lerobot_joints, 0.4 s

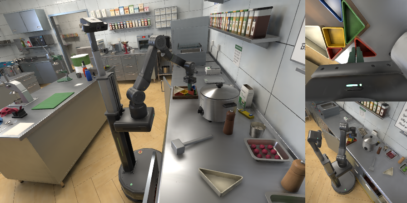R joints -41 41 81 0 58 -9, 496 298 114, 0 0 -100, 76 -64 0, 3. Torso joints 537. Base. Camera 398 -993 715, -18 86 -48, 98 14 -11
{"j1.pos": -41.4, "j2.pos": 41.3, "j3.pos": 81.2, "j4.pos": 0.2, "j5.pos": 57.6, "j6.pos": -8.5, "grip.pos": 2, "t1.pos": 537.4, "forward.pos": 0.0, "left.pos": 0.0, "turn_left.pos": 0.0}

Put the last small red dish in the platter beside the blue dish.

{"j1.pos": -50.0, "j2.pos": 47.0, "j3.pos": 70.1, "j4.pos": 0.1, "j5.pos": 62.9, "j6.pos": 4.6, "grip.pos": 0, "t1.pos": 537.4, "forward.pos": 0.0, "left.pos": 0.0, "turn_left.pos": 0.0}
